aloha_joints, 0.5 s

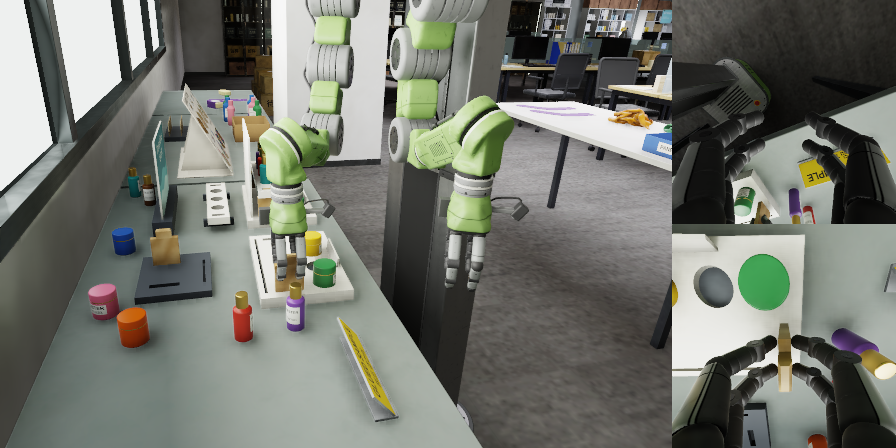R joints -50 11 8 87 50 -134 25, 356 129 68, 0 1 -100, 27 96 1, 15, tips 19 -15 145, 18 16 146, -18 15 146, -18 -15 146. L joints 70 -45 37 121 62 -150 -139, 144 376 130, 0 0 -100, 65 76 0, 45, tips 18 31 146, 18 -30 146, -18 -30 147, -18 31 146. Torso joints 797. Base. Camera 708 912 536, -46 -79 -39, -87 49 3
[1.229, -0.784, 0.649, 2.118, 1.079, -2.618, -2.427, 0.36, 0.018, 0.031, 0.146, 0.018, -0.030, 0.146, -0.018, -0.030, 0.147, -0.018, 0.031, 0.146, -0.866, 0.192, 0.143, 1.512, 0.868, -2.331, 0.429, 0.12, 0.019, -0.015, 0.145, 0.018, 0.016, 0.146, -0.018, 0.015, 0.146, -0.018, -0.015, 0.146, 0.797, 0.000, 0.000, 0.000]

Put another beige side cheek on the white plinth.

[1.229, -0.784, 0.648, 2.118, 1.078, -2.617, -2.427, 0.36, 0.018, 0.031, 0.146, 0.018, -0.031, 0.146, -0.018, -0.030, 0.147, -0.018, 0.031, 0.146, -0.843, 0.138, 0.327, 1.537, 1.114, -2.652, 0.653, 0.21, 0.019, -0.021, 0.147, 0.018, 0.022, 0.147, -0.018, 0.021, 0.147, -0.018, -0.022, 0.147, 0.797, 0.000, 0.000, 0.000]
